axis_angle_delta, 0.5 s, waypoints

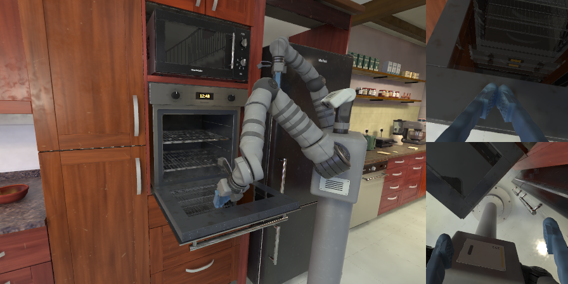R 340 0 1472, 0 0 -100, 39 -92 0, 124. L 383 492 1046, 58 -31 -75, -49 -87 -2, 0. Camera 20 1118 1418, 53 -83 -18, -84 -54 3

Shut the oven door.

right position: 0.0 0.0 0.0; rotation: -0.92 -0.39 -0.04 0.1
left position: -6.9 4.8 -9.3; rotation: -0.32 -0.89 0.32 12.1; gripper: 0.0
